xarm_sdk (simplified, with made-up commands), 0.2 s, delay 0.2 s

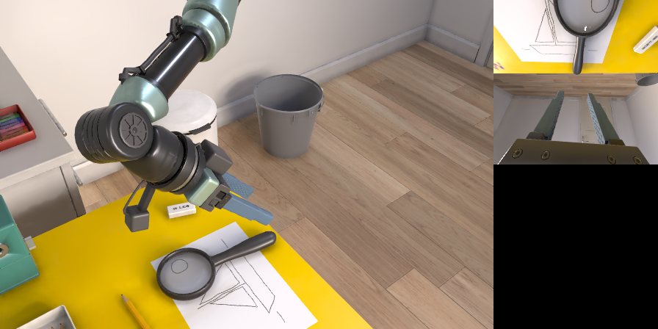R 516 177 838, -40 53 -74, -80 -60 0, 46. Camera 972 244 1318, -74 -12 -66, -16 99 -1
arm.set_servo_cartesian([515.5, 177.1, 838.4, 179.7, 41.9, -53.6])
arm.set_gripper_position(488)

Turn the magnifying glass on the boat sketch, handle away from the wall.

arm.set_servo_cartesian([515.6, 177.4, 859.2, 179.6, 42.0, -53.5])
